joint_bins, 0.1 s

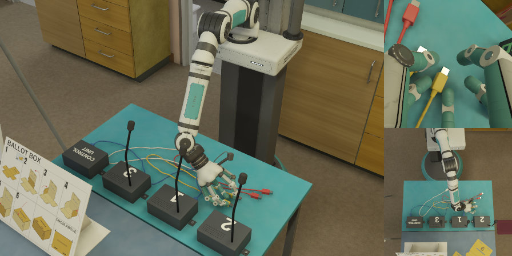R joints -10 68 76 -112 -50 156, 662 287 817, 1 72 -70, 95 -23 -23, 47, tips 0 -32 146, 30 -10 147, 18 26 146, -19 26 146, -30 -10 147. Torso joints 741. Base. Camera 1689 801 2053, -65 -42 -63, -54 84 -1

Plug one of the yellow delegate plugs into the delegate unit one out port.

128 129 128 128 128 127 72 128 130 128 126 129 128 127 126 128 129 126 128 130 129 128 128 128 128 128
